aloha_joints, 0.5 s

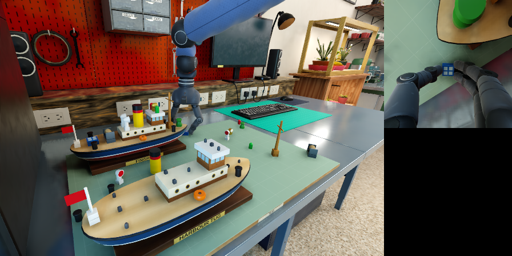R joints 101 24 -125 70 -64 20 83, 949 -244 884, 0 0 -100, 57 82 0, 23, tips 0 -23 176, 15 22 178, -15 23 178. Torso joints 717. Camera 300 76 1174, 82 -44 -36, -47 -88 3
[1.771, 0.420, -2.190, 1.227, -1.114, 0.343, 1.440, 0.15, 0.000, -0.023, 0.176, 0.015, 0.022, 0.178, -0.015, 0.023, 0.178, 0.717]

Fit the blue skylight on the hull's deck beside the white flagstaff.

[1.830, 0.424, -2.194, 1.253, -1.147, 0.376, 1.446, 0.05, 0.000, -0.010, 0.172, 0.015, 0.012, 0.176, -0.015, 0.013, 0.175, 0.717]
